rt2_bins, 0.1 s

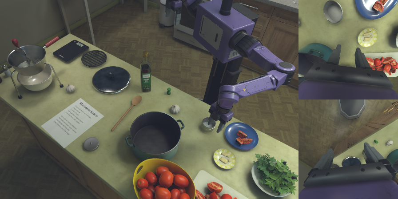R 335 -127 351, 0 0 -100, 0 100 0, 94. L 489 532 173, 9 1 -100, -18 98 -1, 45. Base. Camera 1084 969 1116, -32 -58 -75, -88 47 1

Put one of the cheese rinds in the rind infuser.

0 128 128 128 128 128 128 0 127 143 115 128 127 131 133 128 128 128
